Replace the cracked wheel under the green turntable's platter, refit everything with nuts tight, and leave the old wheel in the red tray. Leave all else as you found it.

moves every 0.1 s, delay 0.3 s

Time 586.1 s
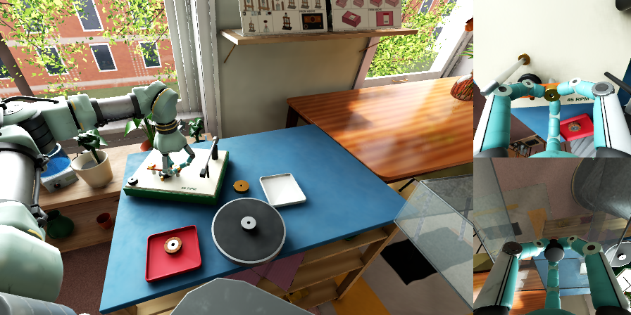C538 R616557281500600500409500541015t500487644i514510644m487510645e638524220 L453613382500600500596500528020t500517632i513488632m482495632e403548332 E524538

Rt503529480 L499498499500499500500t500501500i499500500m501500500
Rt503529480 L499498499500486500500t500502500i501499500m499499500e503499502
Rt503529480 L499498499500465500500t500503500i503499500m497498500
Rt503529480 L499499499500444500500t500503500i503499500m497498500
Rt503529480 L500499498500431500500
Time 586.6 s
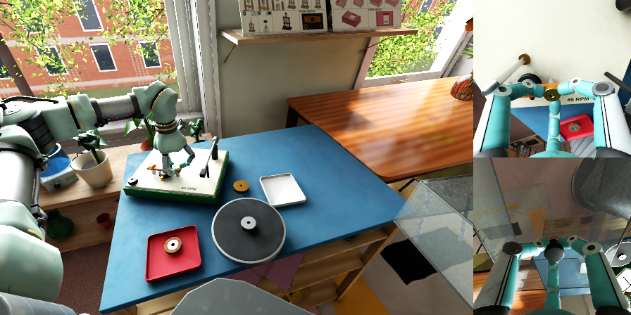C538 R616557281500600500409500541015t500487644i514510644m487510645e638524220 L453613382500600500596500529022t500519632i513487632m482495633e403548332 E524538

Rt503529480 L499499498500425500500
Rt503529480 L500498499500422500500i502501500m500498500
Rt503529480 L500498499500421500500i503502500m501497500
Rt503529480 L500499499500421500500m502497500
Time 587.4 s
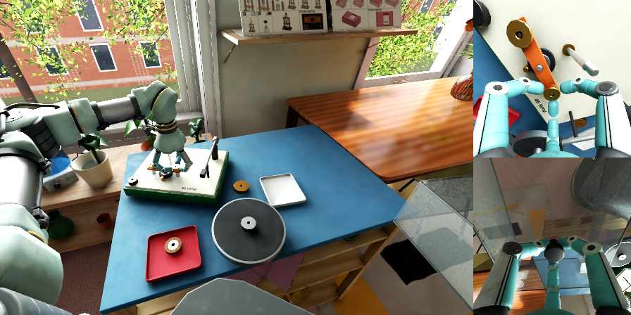C538 R616557281500600500409500541015t500487644i514510644m487510645e638524220 L453613382500600500492500600029t500522632i519488633m480490633e402551332 E524538

Rt503529480 L500499499500558500500t500493495i489507492m512506491
Rt503529480 L500499499500562500500t500490493i486510488m516508488
Rt503529480 L500498499500563500500m515507489
Rt503529480 L500498499500564500500t500489493i487511489m518506488
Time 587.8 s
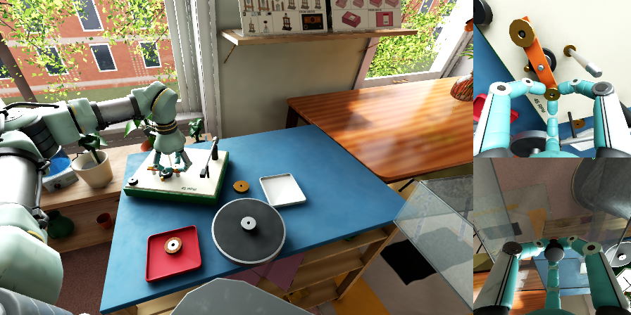C538 R616557281500600500409500541015t500487644i514510644m487510645e638524220 L452613382500600500507500600022t500518633i516489633m483491633e402551332 E524538

Rt503529480 L499498499500554500500t500488492i486514487m520505486
Rt503529480 L499498499500537500500t500486490i485517484m523503484
Rt503529480 Lt500487491i486519485m524502484
Rt503529480
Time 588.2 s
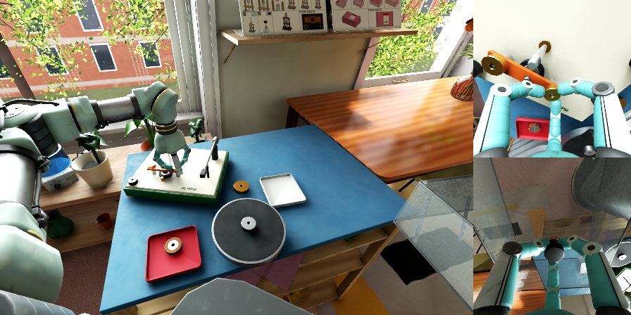C538 R616557281500600500409500541015t500487644i514510644m487510645e638524220 L453614382500600500571500571020t500517632i512486632m481497632e403549332 E524538

Rt503529480 Li487520485m525501484
Rt503529480
Rt503529480 Li487521485m525500484
Rt503529480 L499498499501509499500
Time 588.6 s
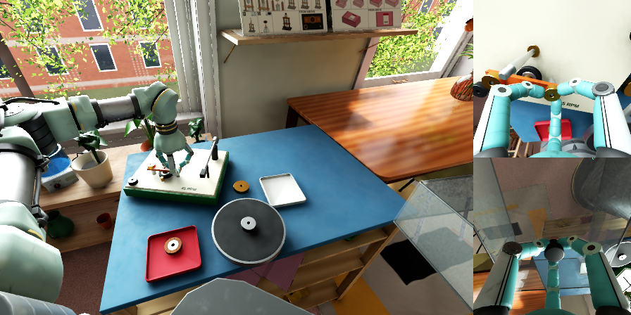C538 R616557281500600500409500541015t500487644i514510644m487510645e638524220 L453614382500600500581501558021t500517632i512486632m481497632e403548332 E524538

Rt503529480 L499498499501523499500i487522484m526499484
Rt503529480 L499498499500528500500
Rt503529480 L499498499500523500500i488523484m526498484
Rt503529480 L499498499500514500500
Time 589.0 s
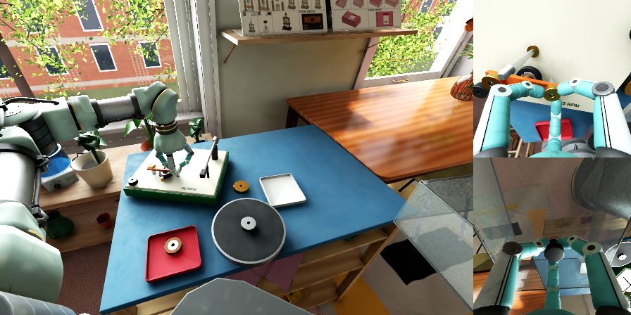C538 R615557281500600500409500541015t500487644i514510644m487510645e638524220 L452614382500600500583500556020t500517632i512486632m481497632e403548332 E524538

Rt503529480 Li489524483m526496483
Rt503529480
Rt503529480 Li489526483m527495484
Rt503529480
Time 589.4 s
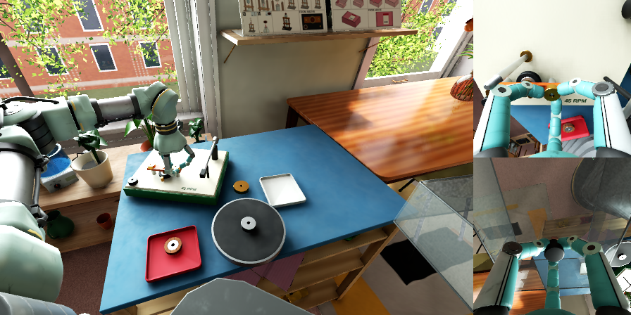C538 R615557281500600500409500541015t500487644i514510644m487510645e638524220 L452613382500600500593500537021t500517632i512486632m482498632e402548332 E524538

Rt503529480 Lt500493496i491513492m515500492
Rt503529480 L499498500500500500500t500500499i499500500m500500499
Rt503529480 L499498500500488500500t500502500i501499500m499499500
Rt503529480 L499498499500467500500t500503500i503498500m498498500
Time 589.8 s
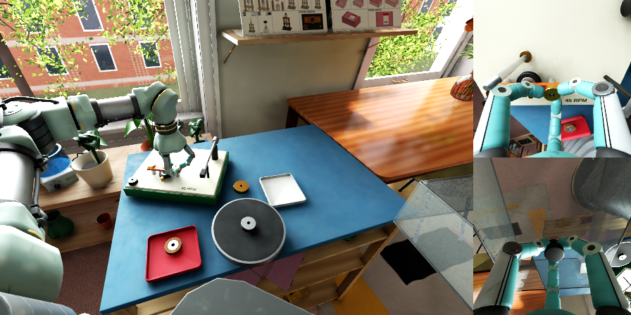C538 R616557281500600500409500541015t500487644i514510644m487510645e638525220 L453613382500600500593500536021t500517632i512486632m482498632e402548332 E524538

Rt503529480 L499498499500447500500t500504500i504498500m497497500
Rt503529480 L499499498500433500500t500502500
Rt503529480 L500499499500428500500t500501500i503501500m499497500
Rt503529480 L500499499500426500500i503503500m501496500
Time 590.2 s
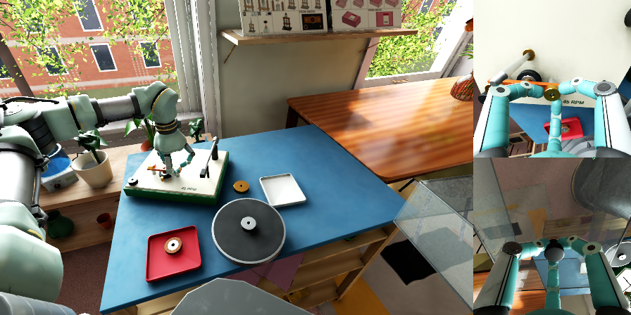C538 R616557281500600500409500541015t500487644i514510644m487510645e638525220 L453613382500600500586500551025t500520632i514485632m480497633e403548332 E524538

Rt503529480 L500499499500425500500t500501500i503504500m502495500e502504501
Rt503529480 L500499499501425500500
Rt503529480 L500499498500446500500t500495500i497505500m506500500
Rt503529480 L500498499500485500500m505501500
